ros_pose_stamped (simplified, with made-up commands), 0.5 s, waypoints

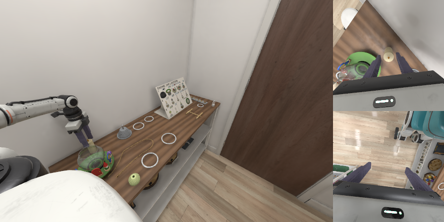R 295 -304 376, 0 0 -100, 0 100 0, 128. L 195 705 93, 0 0 -100, 59 81 0, 56. Base. Head 40 32. Camera 139 58 589, 65 55 -53, 64 -77 0
right_pose: {position: {x: 0.2954, y: -0.3043, z: 0.3762}, orientation: {x: -0.001, y: -1.000, z: -0.001, w: 0.000}}
right_gripper: {position: 0.1280}
left_pose: {position: {x: 0.1952, y: 0.7053, z: 0.0935}, orientation: {x: 0.310, y: 0.951, z: -0.001, w: 0.001}}
left_gripper: {position: 0.0562}
base: {forward: 0.0000, left: 0.0000, turn_left: 0.000}
head: {pan: 0.698, tilt: 0.559}

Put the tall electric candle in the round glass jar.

right_pose: {position: {x: 0.2945, y: -0.3038, z: 0.3764}, orientation: {x: -0.001, y: -1.000, z: -0.001, w: 0.000}}
left_pose: {position: {x: 0.1939, y: 0.7068, z: 0.0895}, orientation: {x: 0.310, y: 0.951, z: -0.001, w: 0.001}}
left_gripper: {position: 0.0162}
base: {forward: 0.0007, left: 0.0000, turn_left: 0.000}
head: {pan: 0.697, tilt: 0.559}
